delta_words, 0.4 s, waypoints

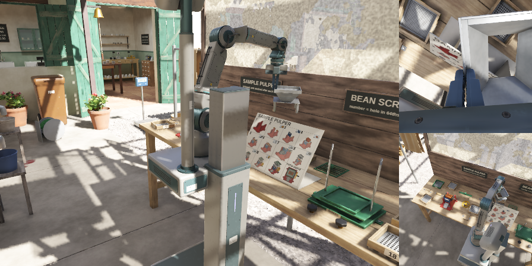R 409 231 1509, 0 100 1, 96 0 -26, 3. Base. Camera 652, 0 31 95, 100 0 0

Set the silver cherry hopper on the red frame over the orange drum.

R left 121 down 3 away 115 ccw 14 close 3 B500500500
